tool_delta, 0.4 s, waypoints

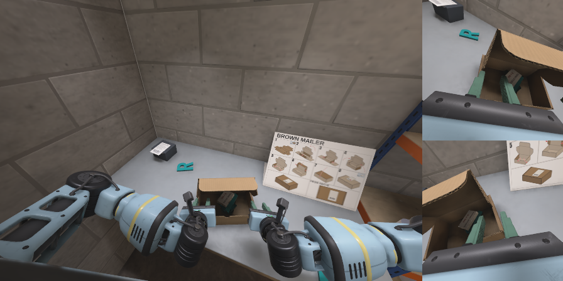R 183 522 296, 5 53 85, 99 9 -11, 35. L -34 519 310, 7 54 84, 99 -10 -2, 35. Base. Camera 660, 0 58 81, 100 0 0

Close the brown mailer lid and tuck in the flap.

R500501486497495498500 L501500486503495502500 B500500500
